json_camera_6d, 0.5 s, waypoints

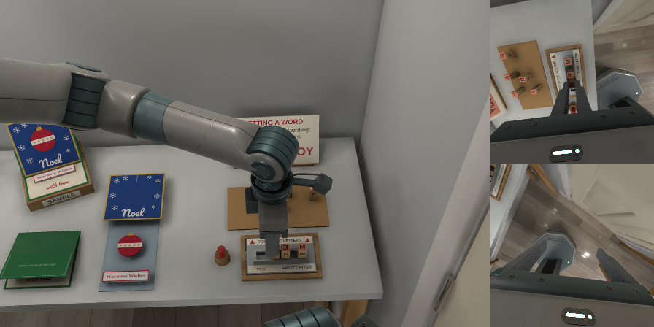R 63 340 732, 3 65 76, 46 66 -59, 128. L 50 154 1109, 3 65 76, 2 76 -65, 15. Base. Camera 1007, -3 -65 -76
{"right": {"position": [0.063, 0.340, 0.732], "rotation": [0.886, -0.370, 0.278, 0.462, 0.664, -0.588], "gripper": 0.128}, "left": {"position": [0.050, 0.154, 1.109], "rotation": [0.999, -0.035, -0.013, 0.018, 0.757, -0.653], "gripper": 0.015}, "base": [0.000, 0.000, 0.000]}

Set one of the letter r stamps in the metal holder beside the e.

{"right": {"position": [0.063, 0.340, 0.732], "rotation": [0.886, -0.370, 0.278, 0.462, 0.664, -0.589], "gripper": 0.128}, "left": {"position": [0.057, 0.160, 1.117], "rotation": [0.999, -0.036, -0.014, 0.018, 0.758, -0.653], "gripper": 0.009}, "base": [0.000, 0.000, -0.001]}
